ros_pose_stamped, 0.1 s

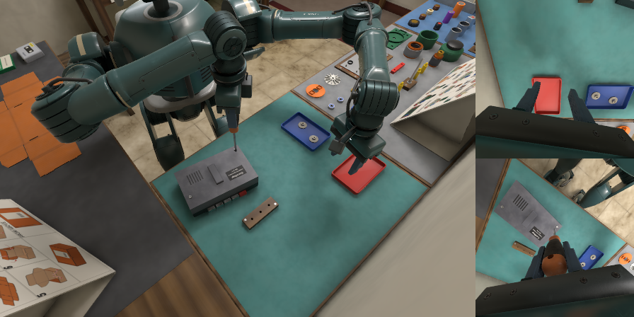R 342 59 215, -5 2 -100, -89 46 5, 33. L 508 286 111, 0 0 -100, -100 -8 0, 55. Base. Camera 756 -77 676, -53 18 -83, 39 92 -5
right_pose: {position: {x: 0.3423, y: 0.0591, z: 0.2153}, orientation: {x: 0.520, y: -0.854, z: -0.020, w: 0.017}}
right_gripper: {position: 0.0325}
left_pose: {position: {x: 0.5084, y: 0.2864, z: 0.1112}, orientation: {x: -0.736, y: 0.677, z: 0.000, w: 0.002}}
left_gripper: {position: 0.0555}
base: {forward: 0.0000, left: 0.0000, turn_left: 0.000}

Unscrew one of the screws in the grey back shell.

right_pose: {position: {x: 0.3431, y: 0.0593, z: 0.2181}, orientation: {x: 0.420, y: -0.907, z: -0.018, w: 0.021}}
right_gripper: {position: 0.0004}
left_pose: {position: {x: 0.5083, y: 0.2863, z: 0.1113}, orientation: {x: -0.736, y: 0.677, z: 0.000, w: 0.002}}
base: {forward: -0.0002, left: 0.0000, turn_left: 0.000}
